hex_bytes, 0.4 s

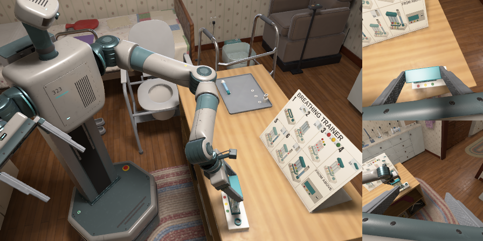R -328 529 377, 75 62 -24, -49 28 -82, 128. L 142 868 525, 50 86 3, 8 -1 -100, 93. Base. Camera 1780, -5 70 71, 100 7 0

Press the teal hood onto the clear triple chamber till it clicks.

7FE8017FB8008008000007B07F78818007DB7FE5D0800800800
